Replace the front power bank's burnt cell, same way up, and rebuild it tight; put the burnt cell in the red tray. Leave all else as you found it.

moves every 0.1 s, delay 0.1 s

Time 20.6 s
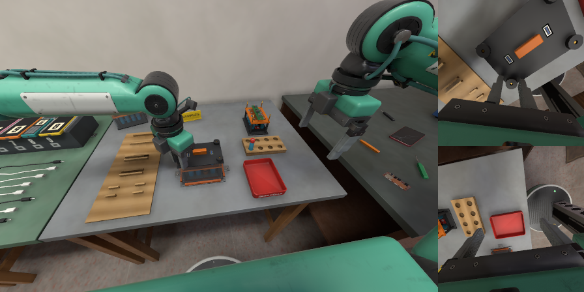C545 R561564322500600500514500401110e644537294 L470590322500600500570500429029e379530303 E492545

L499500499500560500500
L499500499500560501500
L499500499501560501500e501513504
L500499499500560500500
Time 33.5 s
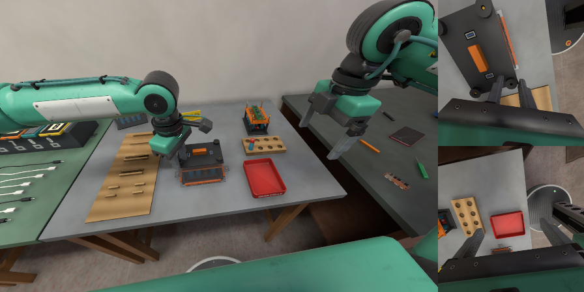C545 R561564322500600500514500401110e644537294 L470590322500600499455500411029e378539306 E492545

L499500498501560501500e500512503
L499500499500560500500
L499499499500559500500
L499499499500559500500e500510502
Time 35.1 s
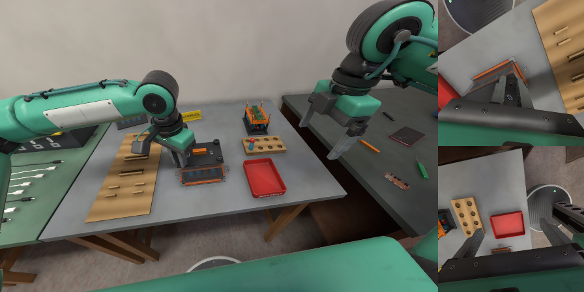C545 R561564322500600500514500401110e644537294 L470590322500600500408500540020e378547308 E492545

L499500499500440499500
L499500499500440499500
L499500499500440500500e499488497
L499500499500441500500
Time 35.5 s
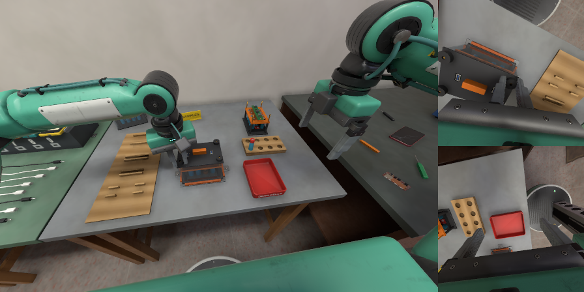C545 R561564322500600500514500401110e644537294 L470590322500600500412500453020e378543307 E492545

L499500499500440499500
L499499499500440499500e499487496
L498499499500441499500
L498499499500441500500
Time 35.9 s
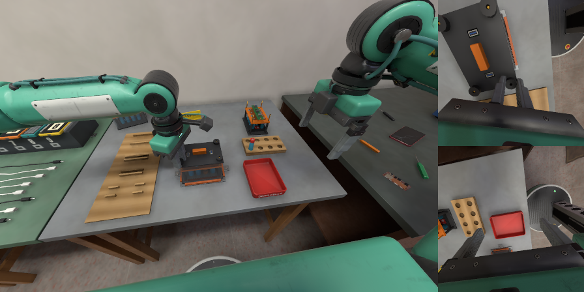C545 R561564322500600500514500401110e644537294 L470590322500600500482500402020e378537305 E492545

L498499499500441500500e500487496
L499499499500441500500
L499499499500440500500
L499499498500440500500e502486496
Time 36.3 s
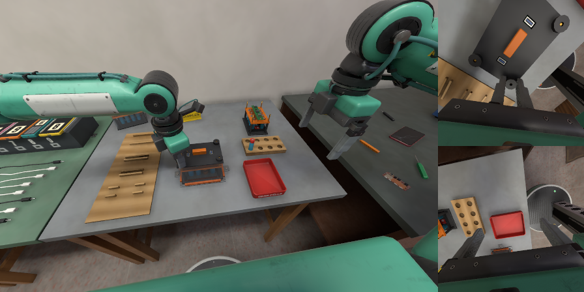C545 R561564322500600500514500401110e644537294 L470590322500600500565500424020e378532304 E492545

L499500498500440500500
L499500498500440499500e502485495
L499499498500440499500
L499499498500440499500
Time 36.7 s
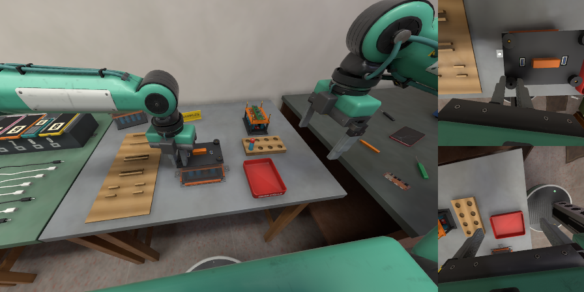C545 R561564322500600500514500401110e644537294 L470590322500600500600500504020e379525302 E492545

L499500498500440499500e504484494
L499500498500440499500
L499499498500444499500
L499499499500466500500
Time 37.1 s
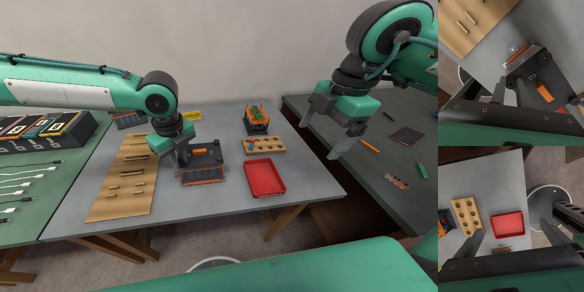C545 R561564322500600500514500401110e644537294 L469590322500600500559500581020e380518299 E492545

L500499499500488500500
hold
hold
hold
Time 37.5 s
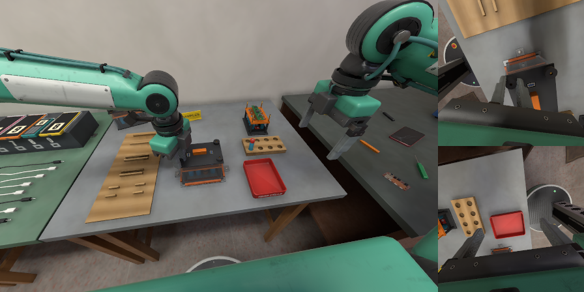C545 R561564322500600500514500401110e644537294 L469590322500600500531500595020e381516299 E492545

hold
L499500498500500500510
L499500498500500500509
hold
L500499499
L499499499500514500500e499501500
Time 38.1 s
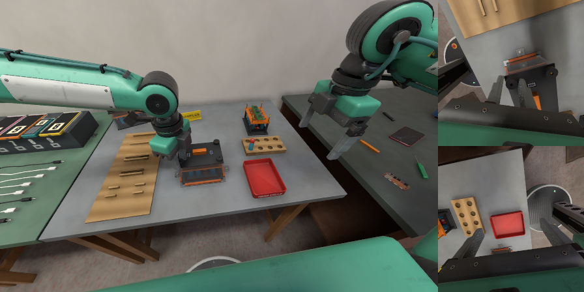C545 R561564322500600500514500401110e644537294 L469590322500600500531500595029e381516299 E492545

L499499499500537500500
L499499499501554500500
L499500499500559500500e496518507
L499500499500559500500
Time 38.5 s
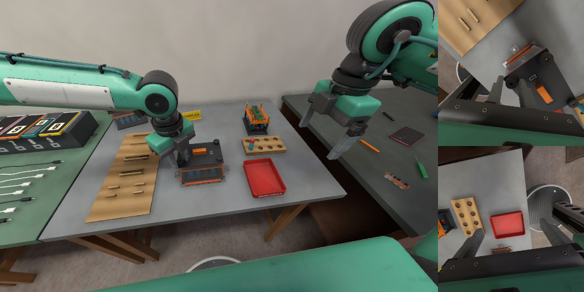C545 R561564322500600500514500401110e644537294 L469590322500600500572500569029e380520300 E492545

L499499500500560500500
L499499499500560501500e498516506
L499499499501560501500
L500500499501560500500
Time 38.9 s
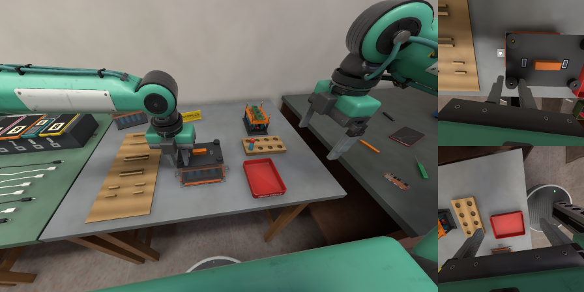C545 R561564322500600500514500401110e644537294 L469590322500600500599500488029e379527302 E492545

L499500499500559501500e499514505
L499500499500560501500
L500499499500560501500
L500499499500559500500e499512503
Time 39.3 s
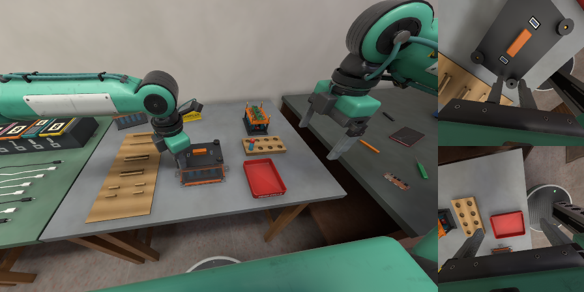C545 R561564322500600500514500401110e644537294 L469590322500600500552500414029e378534304 E492545

L499500499500560500500
L499499499501560501500
L499500499501560501500e501512504
L500499498500560501500
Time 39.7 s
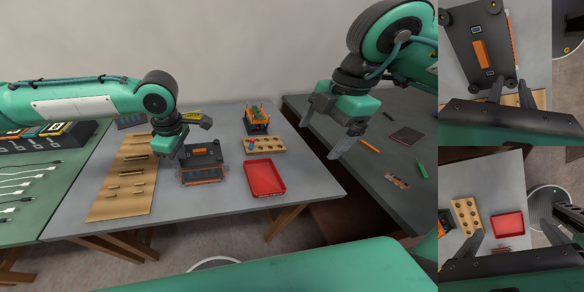C545 R561564322500600500514500401110e644537294 L469590322500600500466500406029e378539306 E492545

L499499498500560501500
L499500499500559500500e500511502
L499500499500559500500
L500499499500560500500
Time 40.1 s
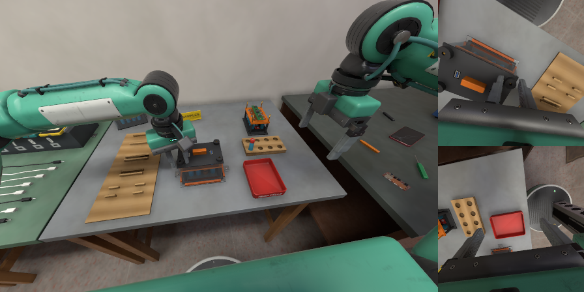C545 R561564322500600500514500401110e644537294 L469590322500600500405500468029e378544307 E492545

L500499499500560500500
L499499499500560501500e502510503
L499500499501559501500
L499500499501546500471
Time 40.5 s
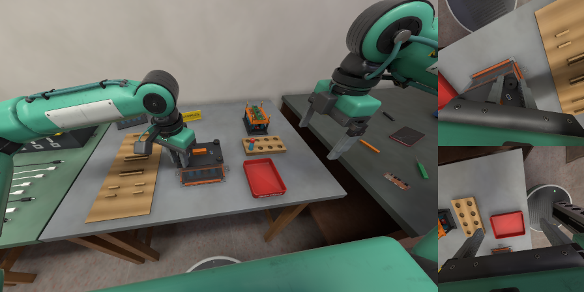C545 R561564322500600500514500401110e644537294 L470590322500600500416500555029e379549308 E492545

L499500499500523500500
L499499499
hold
L499499499500486500500e500494499
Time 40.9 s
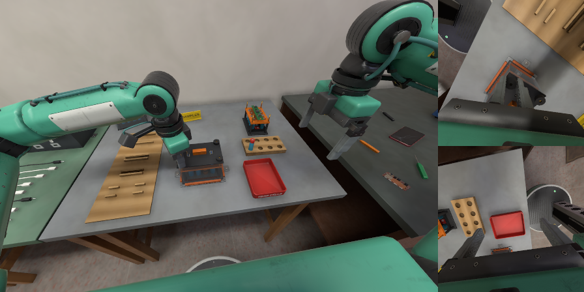C545 R561564322500600500514500401110e644537294 L470590322500600500446500584020e379551309 E492545

L499499499500462499500
L499499499500446499500
L499499499500441499500e500491498
L499499499500440499500
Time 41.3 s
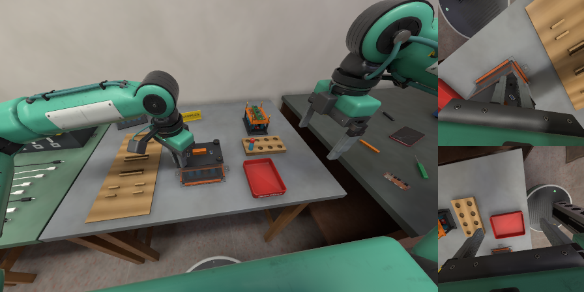C545 R561564322500600500514500401110e644537294 L470590322500600500413500550019e379549308 E492545

L499499499500441499500e499489497
L499499499500441499500
L499499499500440499500e498487496
L499499499500441499500
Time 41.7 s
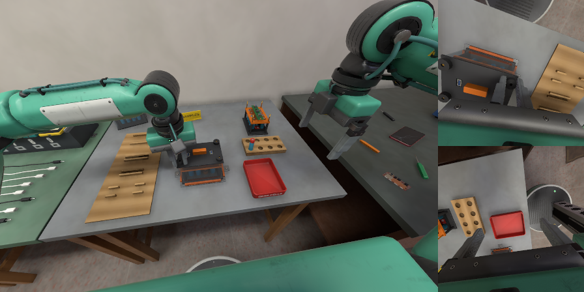C545 R561564322500600500514500401110e644537294 L470590322499600500407499463019e378544307 E492545

L499499499501441499500
L499499499501440499500e498489496
L499499499501441499500
L499499499501440499500
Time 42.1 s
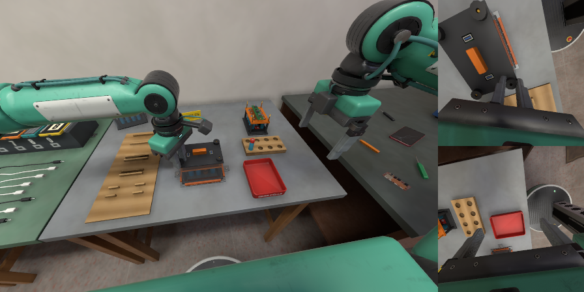C545 R561564322500600500514500401110e644537294 L470590322500600500470499404019e378538306 E492545

L499499499500440499500e500487496
L499499499500440499500
L499499499500441500500
L499499499500440499500e501486495
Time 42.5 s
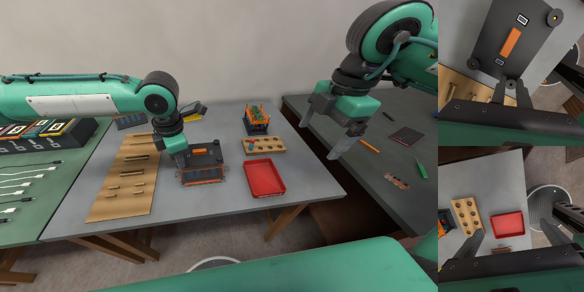C545 R561564322500600500514500401110e644537294 L470590322500600500556500417019e378533304 E492545

L499499499501441499500
L499499499500441499500
L499498499500441499500e502484494
L499497499500440499500
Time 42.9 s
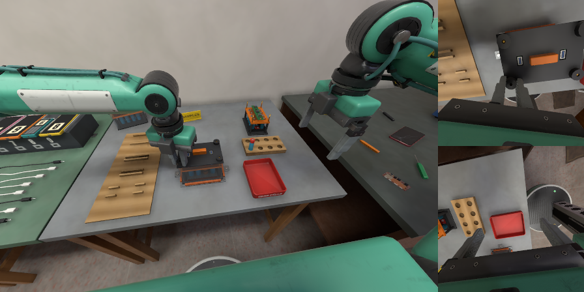C545 R561564322500600500514500401110e644537294 L470590322500600500598500481019e379527302 E492545

L499497498500440500500
L499498498500440500500e504483494
L500498499500440500500
L500498499500454500500
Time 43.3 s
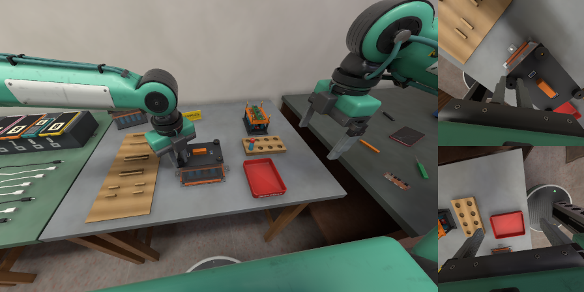C545 R561564322500600500514500401110e644537294 L469589322500600500567500574019e380519299 E492545

L499498499501478499500
L499499499501495499500
hold
hold
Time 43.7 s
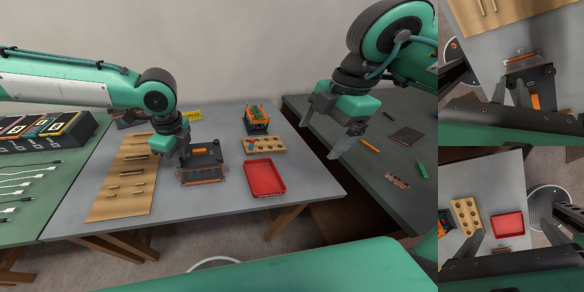C545 R561564322500600500514500401110e644537294 L469589322500600500531500595019e381516298 E492545

hold
L499492499500509501500
L498486500500519501500
L495485504500529500500e496503499
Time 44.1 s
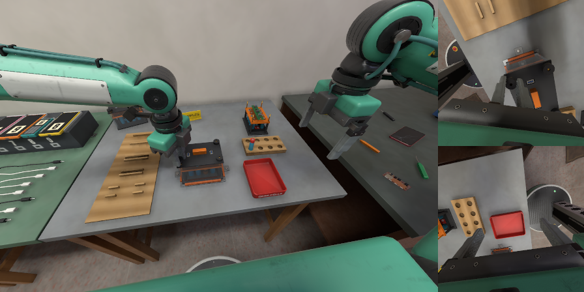C545 R561564322500600500514500401110e644537294 L469587322500600500540500592019e381516298 E492545

L491488510500537500500
L485494521500544500500
L479501529500550501500
L477504533500553501500e489524503
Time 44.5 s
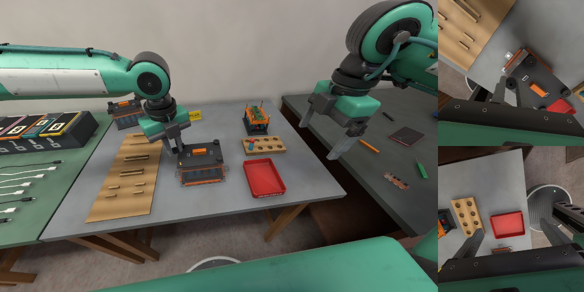C545 R561564322500600500514500401110e644537294 L466583327500600500579500561019e378520298 E492545

L477503533501554500500e491521502
L477503532501554500500e494520503
L478506531501555501500e495520504
L482513525501554501500e497520505
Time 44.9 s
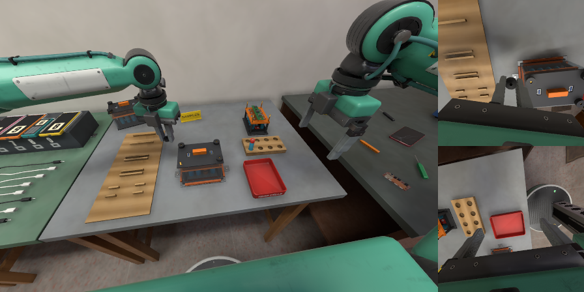C545 R561564322500600500514500401110e644537294 L455585344501600500597499475019e373530299 E492545

L487520518501554501500e497521505
L493529510500555501500e498525506
L497535503500555500500e498525505
L499539500501555500500e498525504
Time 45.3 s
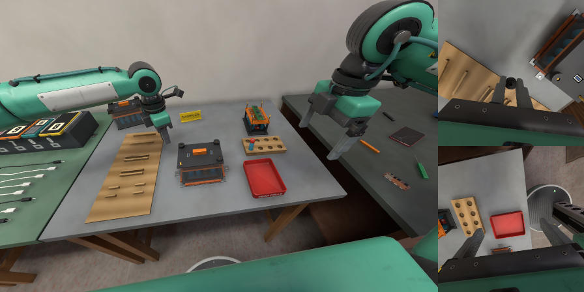C545 R561564322500600500514500401110e645537294 L451596351500600499548499412019e372539301 E492545

L499538499501553500500e499525504
L500535499500547500500e499521503
L500528499500538500500
L500519499501527500500
